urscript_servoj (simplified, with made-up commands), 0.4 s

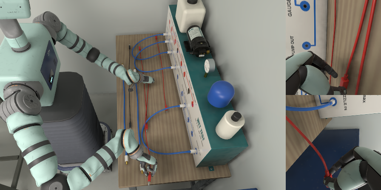R joints 35 67 -45 108 46 -101 77, 490 -434 123, -4 -61 -79, 99 -14 5, 0, tips 13 31 103, 13 51 105, 6 38 52. L joints 34 14 -39 81 6 -93 52, 553 160 23, 16 60 -78, -98 19 -5, 12, tips 13 -22 105, 13 -57 105, 6 -37 62. Torso joints 294. Base. Camera 445 -631 1011, 5 57 -82, 100 -8 0
right: servoj([0.6087, 1.1762, -0.7866, 1.8839, 0.8115, -1.7661, 1.3452])
right: rq_move(253)
right: set_thumb([0.013, 0.031, 0.103])
right: set_index([0.013, 0.051, 0.105])
right: set_middle([0.006, 0.038, 0.052])
left: servoj([0.6019, 0.2391, -0.6774, 1.4118, 0.1034, -1.6288, 0.9143])
left: rq_move(215)
left: set_thumb([0.013, -0.022, 0.105])
left: set_index([0.013, -0.057, 0.105])
left: set_middle([0.006, -0.037, 0.062])
set_torso([0.294])
set_base([0.000, 0.000, 0.0000])

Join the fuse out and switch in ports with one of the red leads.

right: servoj([0.6090, 1.1772, -0.7857, 1.8855, 0.8132, -1.7678, 1.3457])
right: rq_move(255)
right: set_thumb([0.014, 0.040, 0.100])
right: set_index([0.015, 0.042, 0.102])
left: servoj([0.6065, 0.2490, -0.7037, 1.3857, 0.1023, -1.6034, 0.9395])
left: rq_move(217)
set_base([0.000, 0.000, 0.0001])
